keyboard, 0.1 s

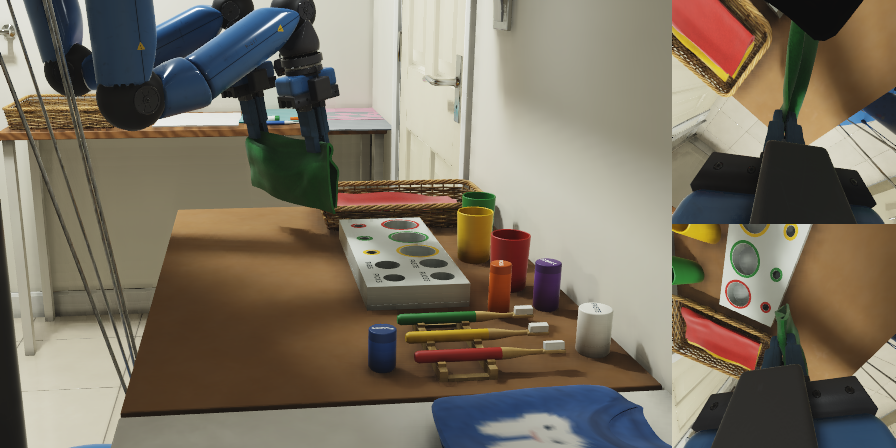R -31 260 1422, 17 98 3, -76 15 -63, 10. L -146 260 1561, 17 98 3, -77 16 -62, 7. Base. Camera 447, 0 27 96, 100 0 0

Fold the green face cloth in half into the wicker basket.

R> x4 B 0 0 -0.1
